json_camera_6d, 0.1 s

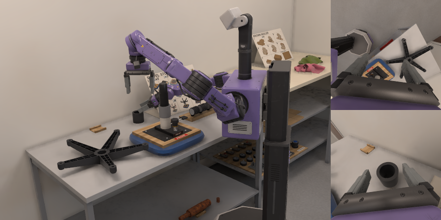R -154 -14 2420, -85 47 24, 7 -34 94, 90. L -106 -84 1613, 6 94 34, -98 0 18, 94. Base. Camera 1600, -6 -94 -34
{"right": {"position": [-0.154, -0.014, 2.420], "rotation": [-0.521, -0.814, -0.257, 0.075, -0.343, 0.936], "gripper": 0.090}, "left": {"position": [-0.106, -0.084, 1.613], "rotation": [-0.168, 0.346, -0.923, -0.984, -0.005, 0.177], "gripper": 0.094}, "base": [0.000, 0.000, 0.000]}

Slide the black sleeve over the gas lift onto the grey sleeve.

{"right": {"position": [-0.161, -0.001, 2.426], "rotation": [-0.521, -0.814, -0.257, 0.075, -0.343, 0.936], "gripper": 0.090}, "left": {"position": [-0.106, -0.084, 1.613], "rotation": [-0.168, 0.346, -0.923, -0.984, -0.005, 0.177], "gripper": 0.094}, "base": [0.000, 0.000, 0.000]}
